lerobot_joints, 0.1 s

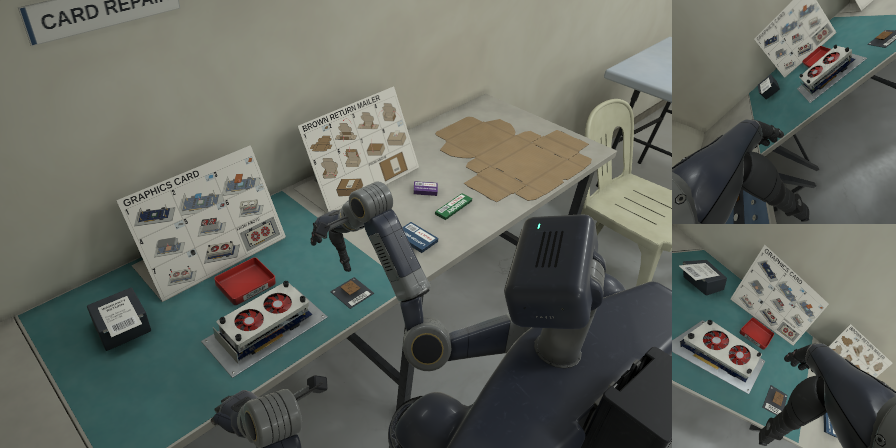R joints -48 82 36 69 -53 -98 -2, 589 11 1079, 0 0 -100, 100 0 0, 96, tips 15 -12 123, 21 106 124, 4 106 125, -13 107 122, -28 104 102. L joints -91 -67 143 121 80 -111 13, 336 387 1032, 0 0 -100, -100 0 0, 96, tips 15 12 123, 21 -106 124, 4 -106 125, -13 -107 122, -28 -104 102. Torso joints 506. Base. Camera -212 629 1988, 61 -48 -63, -62 -78 0
{"right_j1.pos": -48.0, "right_j2.pos": 82.2, "right_j3.pos": 35.8, "right_j4.pos": 69.0, "right_j5.pos": -53.2, "right_j6.pos": -97.6, "right_j7.pos": -1.5, "right_grip.pos": 100, "right_thumb_x.pos": 14.9, "right_thumb_y.pos": -12.0, "right_thumb_z.pos": 123.1, "right_index_x.pos": 21.1, "right_index_y.pos": 105.6, "right_index_z.pos": 124.3, "right_middle_x.pos": 3.9, "right_middle_y.pos": 106.3, "right_middle_z.pos": 125.3, "right_ring_x.pos": -12.6, "right_ring_y.pos": 106.7, "right_ring_z.pos": 121.6, "right_little_x.pos": -28.2, "right_little_y.pos": 104.3, "right_little_z.pos": 102.2, "left_j1.pos": -90.7, "left_j2.pos": -66.7, "left_j3.pos": 142.7, "left_j4.pos": 120.7, "left_j5.pos": 79.7, "left_j6.pos": -110.6, "left_j7.pos": 12.7, "left_grip.pos": 100, "left_thumb_x.pos": 15.0, "left_thumb_y.pos": 12.0, "left_thumb_z.pos": 123.1, "left_index_x.pos": 21.1, "left_index_y.pos": -105.7, "left_index_z.pos": 124.2, "left_middle_x.pos": 4.0, "left_middle_y.pos": -106.2, "left_middle_z.pos": 125.3, "left_ring_x.pos": -12.6, "left_ring_y.pos": -106.9, "left_ring_z.pos": 121.5, "left_little_x.pos": -28.2, "left_little_y.pos": -104.4, "left_little_z.pos": 102.2, "t1.pos": 505.6, "forward.pos": 0.0, "left.pos": 0.0, "turn_left.pos": 0.0}

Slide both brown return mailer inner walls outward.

{"right_j1.pos": -48.0, "right_j2.pos": 82.2, "right_j3.pos": 35.9, "right_j4.pos": 69.2, "right_j5.pos": -53.2, "right_j6.pos": -97.6, "right_j7.pos": -1.6, "right_grip.pos": 100, "right_thumb_x.pos": 14.9, "right_thumb_y.pos": -12.0, "right_thumb_z.pos": 123.1, "right_index_x.pos": 21.1, "right_index_y.pos": 105.6, "right_index_z.pos": 124.3, "right_middle_x.pos": 3.9, "right_middle_y.pos": 106.3, "right_middle_z.pos": 125.3, "right_ring_x.pos": -12.6, "right_ring_y.pos": 106.7, "right_ring_z.pos": 121.6, "right_little_x.pos": -28.2, "right_little_y.pos": 104.3, "right_little_z.pos": 102.2, "left_j1.pos": -90.8, "left_j2.pos": -66.8, "left_j3.pos": 142.8, "left_j4.pos": 120.8, "left_j5.pos": 79.8, "left_j6.pos": -110.7, "left_j7.pos": 12.9, "left_grip.pos": 100, "left_thumb_x.pos": 15.0, "left_thumb_y.pos": 12.0, "left_thumb_z.pos": 123.1, "left_index_x.pos": 21.1, "left_index_y.pos": -105.7, "left_index_z.pos": 124.2, "left_middle_x.pos": 4.0, "left_middle_y.pos": -106.2, "left_middle_z.pos": 125.3, "left_ring_x.pos": -12.6, "left_ring_y.pos": -106.9, "left_ring_z.pos": 121.5, "left_little_x.pos": -28.2, "left_little_y.pos": -104.4, "left_little_z.pos": 102.2, "t1.pos": 505.6, "forward.pos": 3.8, "left.pos": -39.1, "turn_left.pos": 0.1}
